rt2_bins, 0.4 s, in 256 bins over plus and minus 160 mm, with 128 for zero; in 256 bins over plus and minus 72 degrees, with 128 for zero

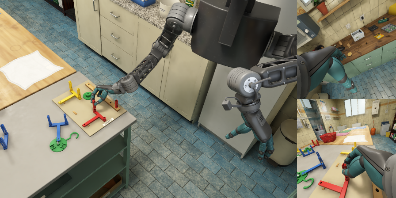R 368 -536 85, 63 -27 -73, -30 -95 10, 5, tips 16 36 124, 23 56 125, 6 54 125, -10 42 56. L 590 191 468, 5 -9 -99, -24 -97 7, 96, tips 15 12 123, 21 -106 124, 4 -106 125, -13 -107 122. Base. Camera 1172 71 1149, -65 -25 -72, -43 90 8

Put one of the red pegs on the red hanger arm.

0 127 129 119 128 128 128 255 128 128 128 128 128 128 128 128 128 128 128 128 128 128 128 128 128 128 0 128 128 128 128 128 128 128 128 128 128 128 128 128 128 128
